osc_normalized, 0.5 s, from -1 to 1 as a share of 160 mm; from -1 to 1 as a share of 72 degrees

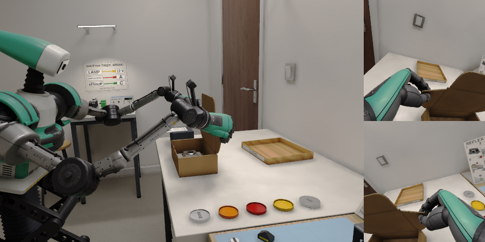R 740 -95 179, 12 81 -57, 99 -14 1, 2, tips 15 37 124, 21 53 125, 4 54 125, -13 50 122, -28 52 109. L 702 227 179, 30 -76 -58, -93 -37 -1, 0, tips 15 -38 125, 24 -52 126, 7 -54 127, -10 -40 66, -21 -39 60. Base. Camera 585 -970 407, 3 98 -21, 100 -4 -4

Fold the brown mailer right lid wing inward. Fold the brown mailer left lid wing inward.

[-0.060, 0.006, -0.006, -0.001, 0.000, -0.072, 1.00, 0.005, 0.038, -0.013, 0.000, -0.019, -0.008, 0.005, -0.012, 0.001, 0.005, -0.009, -0.003, 0.000, 0.000, 0.000, -0.054, -0.018, -0.003, -0.001, 0.001, 0.073, 1.00, 0.007, -0.059, -0.020, -0.010, 0.034, -0.014, -0.005, 0.035, -0.013, 0.000, 0.000, -0.030, 0.004, -0.006, -0.033, 0.000, 0.000, 0.000]
